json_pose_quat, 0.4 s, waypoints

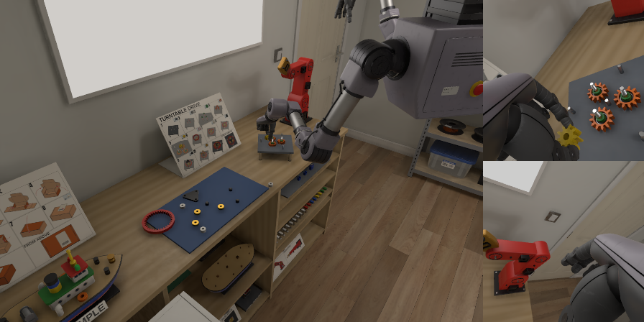R 622 38 644, 0 0 -100, 100 0 0, 96, tips 15 -12 123, 26 105 124, 5 106 125, -16 106 122, -40 102 103. L 500 397 138, 0 0 -100, -98 -18 0, 10, tips 15 -29 124, 22 -63 125, 5 -45 63, -12 -43 56, -28 -40 51. Base. Camera -838 778 891, 82 -15 -54, -18 -98 0
{"right": {"position": [0.622, 0.038, 0.644], "rotation": [0.000, 0.707, 0.707, 0.000], "gripper": 0.096, "thumb": [0.015, -0.012, 0.123], "index": [0.026, 0.105, 0.124], "middle": [0.005, 0.106, 0.125], "ring": [-0.016, 0.106, 0.122], "little": [-0.040, 0.102, 0.103]}, "left": {"position": [0.500, 0.397, 0.138], "rotation": [0.000, 0.768, -0.640, -0.001], "gripper": 0.010, "thumb": [0.015, -0.029, 0.124], "index": [0.022, -0.063, 0.125], "middle": [0.005, -0.045, 0.063], "ring": [-0.012, -0.043, 0.056], "little": [-0.028, -0.040, 0.051]}, "base": [0.000, 0.000, 0.000]}

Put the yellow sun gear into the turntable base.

{"right": {"position": [0.622, 0.038, 0.645]}, "left": {"position": [0.557, 0.343, 0.129], "rotation": [-0.001, 0.692, -0.722, 0.001], "gripper": 0.000, "thumb": [0.018, -0.043, 0.120], "index": [0.021, -0.050, 0.120], "ring": [-0.012, -0.042, 0.056], "little": [-0.027, -0.040, 0.051]}}
